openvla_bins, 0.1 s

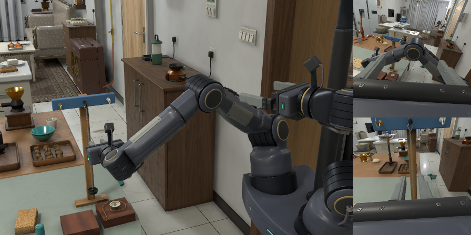R -253 84 1320, -44 -20 88, 89 -20 41, 24. L 203 -61 984, -61 -21 76, 79 -27 56, 110. Camera 832, 0 -94 -35

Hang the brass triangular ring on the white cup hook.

131 146 129 115 131 123 56 128 128 128 128 128 128 255
